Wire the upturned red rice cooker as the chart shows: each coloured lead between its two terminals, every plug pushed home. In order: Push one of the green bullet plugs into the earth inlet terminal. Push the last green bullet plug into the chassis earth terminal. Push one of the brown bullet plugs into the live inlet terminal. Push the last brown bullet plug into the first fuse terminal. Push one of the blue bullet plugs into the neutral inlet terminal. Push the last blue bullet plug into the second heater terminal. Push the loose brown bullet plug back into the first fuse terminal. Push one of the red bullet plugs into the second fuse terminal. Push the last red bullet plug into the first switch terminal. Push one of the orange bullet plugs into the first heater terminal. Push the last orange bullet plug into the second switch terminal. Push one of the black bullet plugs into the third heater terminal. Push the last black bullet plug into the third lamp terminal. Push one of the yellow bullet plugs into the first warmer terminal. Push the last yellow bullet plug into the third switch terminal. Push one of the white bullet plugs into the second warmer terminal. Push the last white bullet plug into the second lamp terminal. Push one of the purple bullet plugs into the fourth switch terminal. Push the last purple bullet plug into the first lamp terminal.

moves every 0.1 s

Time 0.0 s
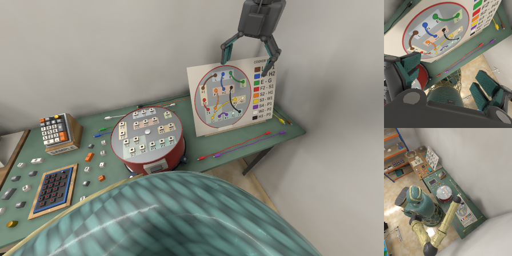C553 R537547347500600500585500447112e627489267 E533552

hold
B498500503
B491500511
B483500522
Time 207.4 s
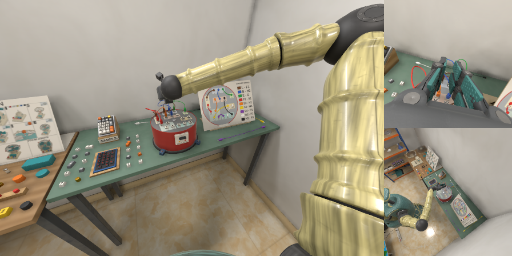C534 R458556411462541583591500541017e592496341 E482534

Re482468477
Re480469475
Re479469475
Re477470474
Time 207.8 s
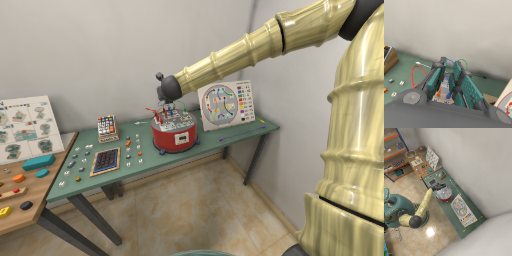C534 R458556411462540583591500541017e584482331 E482534

Re475471474
R500499500e474473473
Re473475473
Re472477474
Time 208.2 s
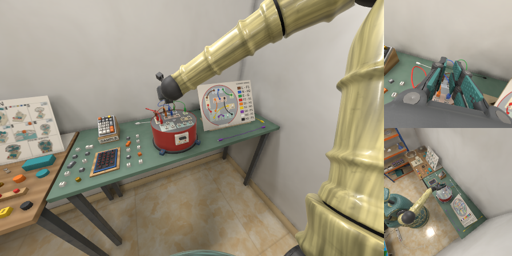C534 R458556411462541583591500541017e573471319 E482534

R500499499e471479474
Re470480474
Re469483475
Re471485477
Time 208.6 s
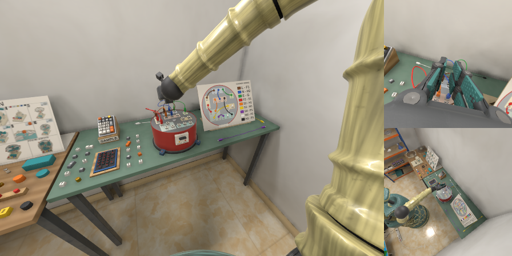C534 R458556411462541583591500541017e561463309 E482534

hold
Re492497494
hold
hold
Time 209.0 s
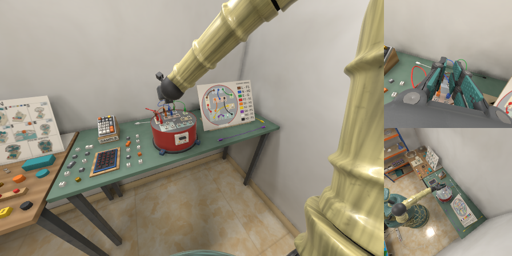C534 R458556411462541583591500541017e556461305 E482534

hold
R494491508500499500523
R487483516500496500500
R484486519500486500500
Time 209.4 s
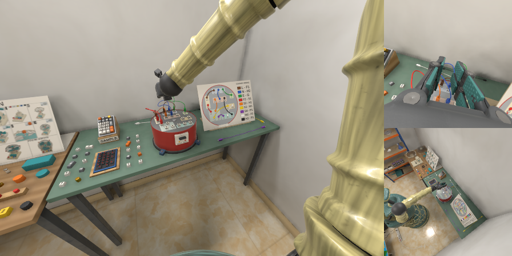C534 R455552414460541582590500543036e555461305 E482534

R485493519500476500500
R489497521499471501500
R487498519500469501500
R485497518500469501500
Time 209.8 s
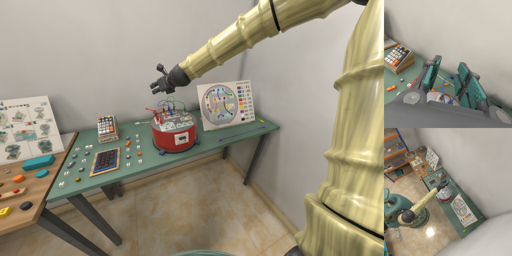C534 R448550422432541561567500574040e575474324 E482534

R487498520500469501500
R487499520500469501500
R487500519500470500500e509551546
R487500518499471498500e489539539
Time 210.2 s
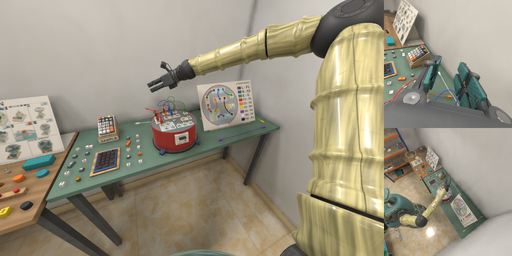C534 R442549431413542526529500596040e584496344 E482534

R486500517499472495500e470528532
R485500516499474489500
R484501514500476484500
R483502512502477481500
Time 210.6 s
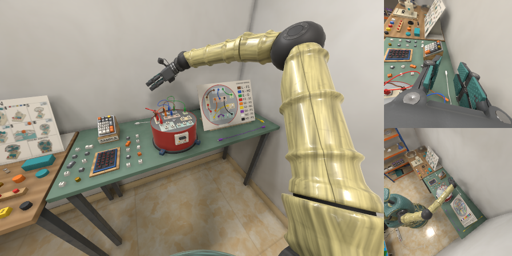C534 R436549438417556492490500599040e564503354 E482534

R483505511504478480500
R485508510506478481500
R486510508508478482500
R488513506513479483500
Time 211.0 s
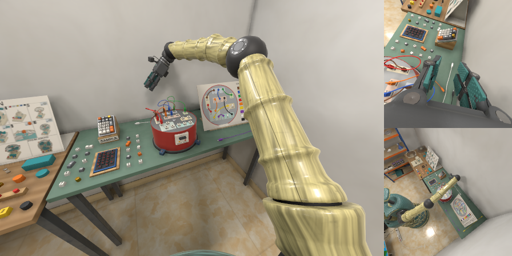C534 R430552442442577474458499591040e534511359 E482534

R489515503518480485500
R492516501520480485500
R494517501519480485500
R495520500517480485500
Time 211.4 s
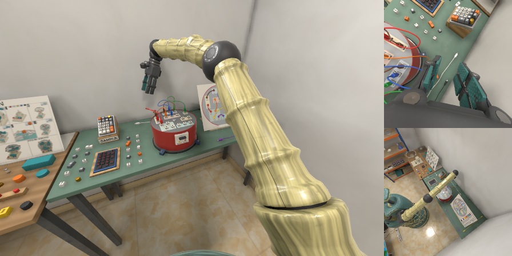C534 R427559443467593483432489572040e518512357 E482534

R497520499515480484500
R499519498512479483500
R499522498509480484500
R500533499507484488500
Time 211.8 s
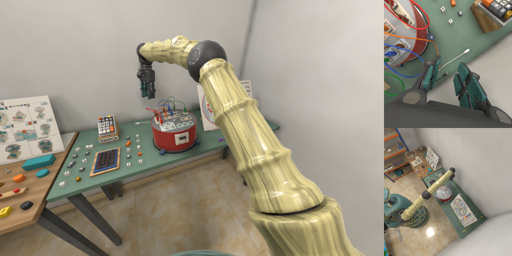C534 R426568443492600495411496546040e507512353 E482534

R501544499506489492500
R502554499504494496500
R502559500
R510554504
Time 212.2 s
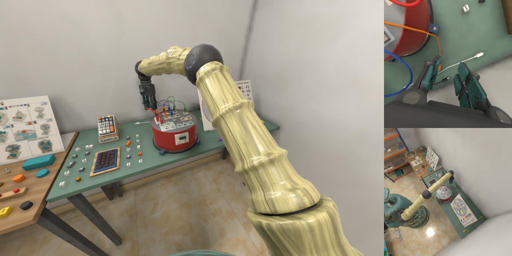C534 R427591443500600500407500537040e506515354 E482534

R517542507
R519528507
R515517506
R508508503
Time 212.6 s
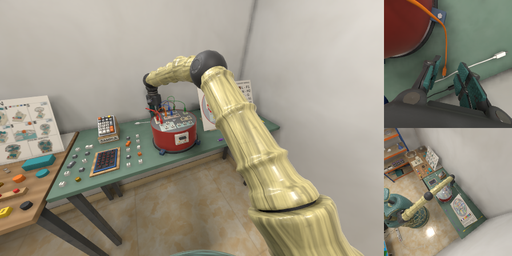C534 R434605446500600500407500537040e510518358 E482534

R503503501
hold
hold
hold
R500501500500497500500
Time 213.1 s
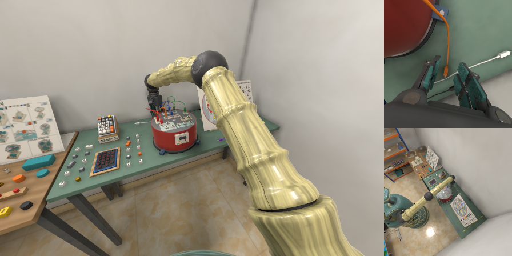C534 R434605446500600500407500537040e511518358 E482534

R501504499500493500500
R501506499500492500500
R501506499500492500500
R500505499500493500481
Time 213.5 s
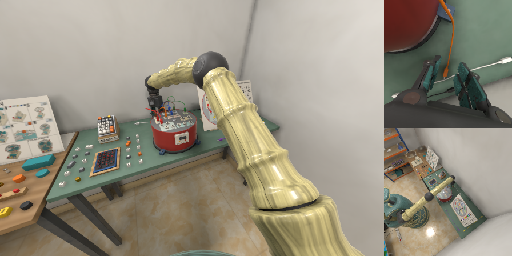C534 R435608446500600500404500526040e512519359 E482534

R500505499500496500500
R500506499
R500506500
R500505500
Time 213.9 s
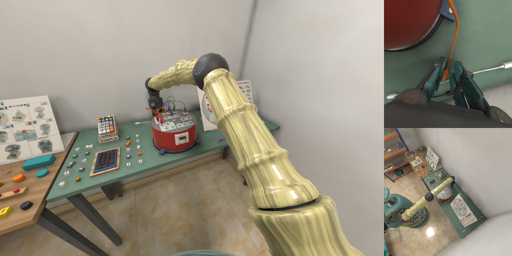C534 R435610446500600500403500523021e512520359 E482534

R500505500
R500505499
R500505500
R500505500
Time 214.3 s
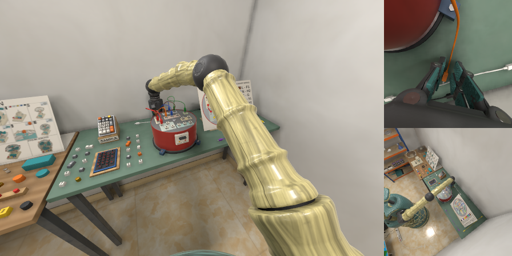C534 R435612446500600500403500523021e512521360 E482534

R499506500
R499506499
R500505500
R500505500
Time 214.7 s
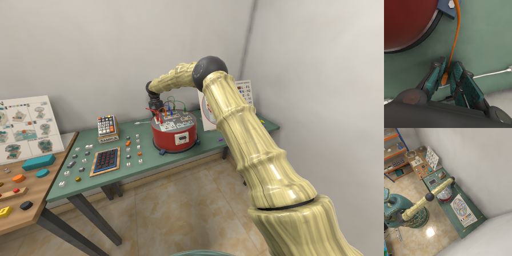C534 R435615446500600500403500523021e512522360 E482534

R500504500
R500503500
R500502500
R500502500
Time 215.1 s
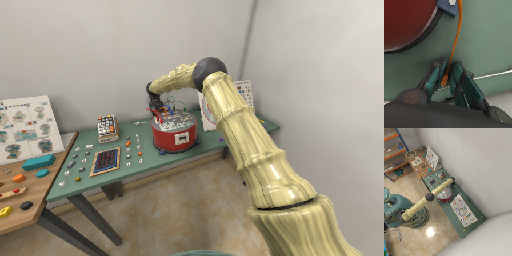C534 R435617446500600500403500523021e512523361 E482534

R500502499
R500502499
R500502500
R500503500
R500500500
hold
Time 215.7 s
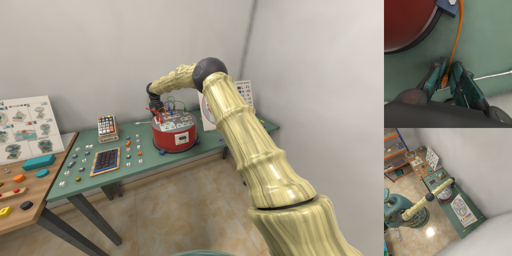C534 R435617446500600500403500523021e512523361 E482534

hold
hold
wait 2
R500500500500500500488
hold
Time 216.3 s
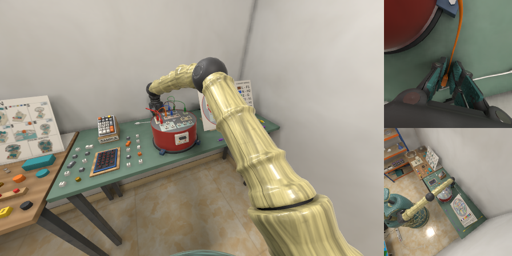C534 R435617446500600500403500523011e512523361 E482534

hold
hold
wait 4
R500484499499501500500
R500467499497503501500
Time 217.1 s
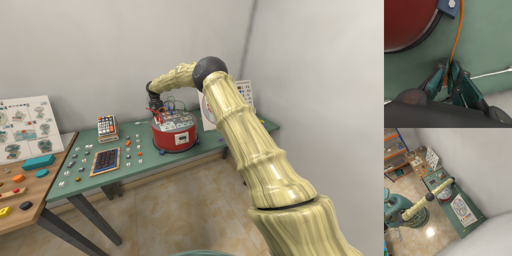C534 R435615446500600499403500524010e512522360 E482534

R500457500491510503500
R500457500484517506500
R501458500481521508500
R503457499481522510500
